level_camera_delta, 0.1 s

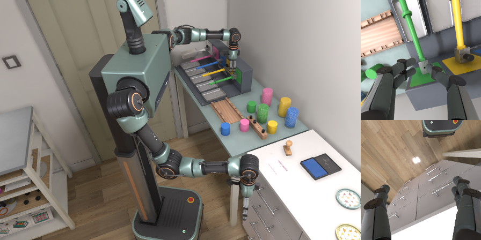R 173 1045 621, 0 100 0, 22 0 98, 126, tips 0 -75 146, 12 74 147, -12 74 147. L 240 951 1530, -5 100 0, 3 0 100, 19, tips 0 19 146, 12 -18 147, -12 -18 147. Base. Camera 1976, -7 66 74, 99 10 0

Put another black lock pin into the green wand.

R500500500500500500500t500500500i500500500m500500500 L512506445500506501501t500500500i500500500m500500500 B500500500
